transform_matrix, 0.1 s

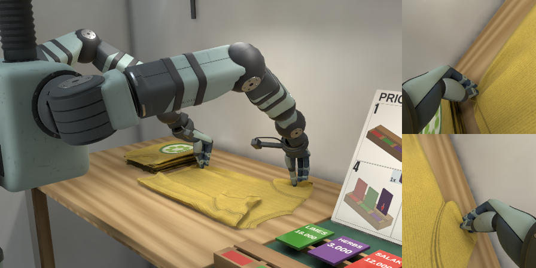R 668 -134 15, 2 2 -100, 86 51 3, 0, tips 12 34 106, 19 44 106, 3 44 106, -11 38 102. L 605 159 14, 3 0 -100, -100 1 -3, 0, tips 13 -32 105, 18 -42 105, 3 -39 106, -11 -38 102. Base. Camera -318 -1037 465, 59 77 -23, 78 -62 -5
right matrix: -0.507 0.861 0.023 0.668 0.862 0.507 0.017 -0.134 0.003 0.028 -1.000 0.015; gripper: 0.000; thumb: 0.012 0.034 0.106; index: 0.019 0.044 0.106; middle: 0.003 0.044 0.106; ring: -0.011 0.038 0.102
left matrix: -0.010 -0.999 0.034 0.605 -1.000 0.010 0.001 0.159 -0.002 -0.034 -0.999 0.014; gripper: 0.000; thumb: 0.013 -0.032 0.105; index: 0.018 -0.042 0.105; middle: 0.003 -0.039 0.106; ring: -0.011 -0.038 0.102
base: 0.000 0.000 0.000

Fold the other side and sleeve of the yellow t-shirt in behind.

right matrix: -0.485 0.874 0.030 0.664 0.875 0.484 0.021 -0.134 0.004 0.036 -0.999 0.022; thumb: 0.019 0.076 0.080; index: 0.014 0.018 0.092; middle: 0.004 0.031 0.099
left matrix: -0.010 -0.999 0.036 0.603 -1.000 0.010 0.003 0.159 -0.003 -0.036 -0.999 0.016; thumb: 0.018 -0.070 0.081; index: 0.014 -0.017 0.092; middle: 0.005 -0.027 0.099
